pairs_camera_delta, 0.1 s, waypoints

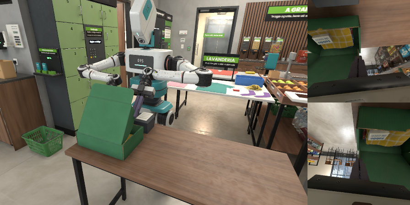R -347 35 950, -40 72 -57, 89 14 -43, 3. L -100 64 855, -28 89 -37, 94 17 -30, 2. Base. Camera 558, 2 -93 -36

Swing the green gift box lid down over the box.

R: position x=+0 y=+1 z=+1 rotation rx=+0.7 ry=+0.1 rz=-0.4 grip=+2 | L: position x=-1 y=+0 z=+0 rotation rx=+0.7 ry=+0.2 rz=-0.3 grip=+2 | base forward=+0 left=+0 turn_left=+0.0
